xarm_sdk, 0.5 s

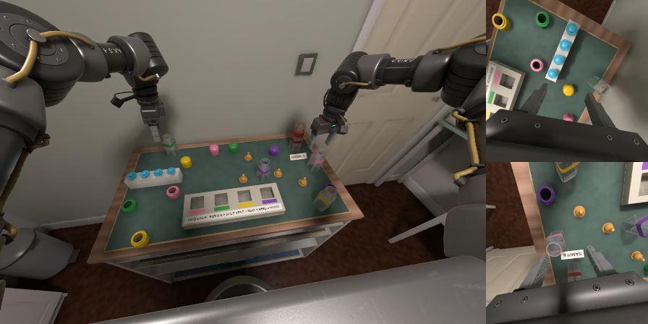R 585 -396 185, 0 0 -100, -12 99 0, 72. L 666 245 251, -3 15 -99, 97 22 0, 72. Base. Camera 128 -11 637, 66 -9 -75, -14 -99 0
right.set_servo_cartesian([585.0, -395.9, 184.5, 179.8, -0.1, -172.9])
right.set_gripper_position(556)
left.set_servo_cartesian([666.2, 244.9, 251.0, 180.0, -9.0, 102.9])
left.set_gripper_position(556)
base.move(0.0, 0.0, 0.0)

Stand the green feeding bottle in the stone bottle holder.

right.set_servo_cartesian([592.5, -429.5, 148.5, 180.2, 0.1, -170.9])
left.set_servo_cartesian([730.6, 262.4, 202.9, 179.7, -16.3, 43.8])
